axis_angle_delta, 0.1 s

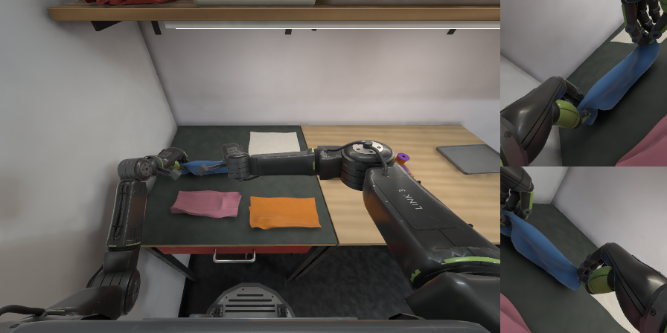R 569 83 900, 29 7 -95, 93 23 30, 0, tips 16 47 121, 21 55 125, 4 55 125, -12 52 121, -27 53 109. L 564 265 883, 28 -8 -96, -93 24 -29, 0, tips 16 -42 123, 21 -57 126, 4 -56 125, -13 -51 122, -28 -53 109. Base. Head 0 49. Camera 102 2 1414, 66 0 -75, 0 -100 0

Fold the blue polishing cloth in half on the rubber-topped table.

right position: -0.7 -0.3 1.4; rotation: -0.10 1.00 0.00 0.6; gripper: 0.0; thumb: 0.0 0.5 -0.2; index: -0.1 -0.6 -0.2; middle: 0.0 -0.3 -0.1; ring: 0.0 0.0 0.0
left position: -0.7 -0.3 1.4; rotation: -0.10 1.00 0.00 0.6; thumb: 0.0 -0.9 -0.4; index: -0.1 0.9 -0.3; middle: 0.0 0.3 -0.2; ring: 0.0 0.0 0.0; little: 0.0 0.0 0.0
base: 0.0 0.0 0.0
